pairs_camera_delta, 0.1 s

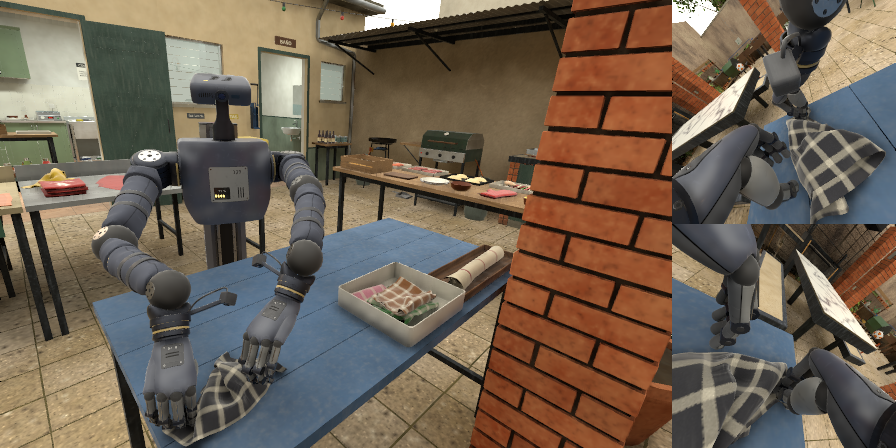R -256 334 584, -3 96 27, 39 26 -88, 0, tips 14 47 123, 22 50 126, 5 45 125, -13 47 122, -28 49 109. L -142 271 643, -9 97 24, 46 -17 87, 33, tips 15 -23 124, 22 -71 126, 4 -71 125, -12 -71 121, -28 -73 109. Base. Camera 529, 4 -95 -32

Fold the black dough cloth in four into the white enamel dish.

R: position x=-2 y=+6 z=+3 rotation rx=+0.4 ry=+0.0 rz=+0.2 thumb thumb_x=+6 thumb_y=+35 thumb_z=-22 index index_x=-4 index_y=-24 index_z=-12 middle middle_x=+0 middle_y=-10 middle_z=-5 ring ring_x=+0 ring_y=+0 ring_z=+0 little little_x=+0 little_y=+1 little_z=+0 | L: position x=-2 y=+2 z=+0 rotation rx=+0.5 ry=-1.5 rz=-0.3 grip=-1 thumb thumb_x=+0 thumb_y=+0 thumb_z=+0 index index_x=+0 index_y=+0 index_z=+0 middle middle_x=+0 middle_y=+0 middle_z=+0 ring ring_x=+0 ring_y=+0 ring_z=+0 little little_x=+0 little_y=+0 little_z=+0 | base forward=+0 left=+0 turn_left=+0.0
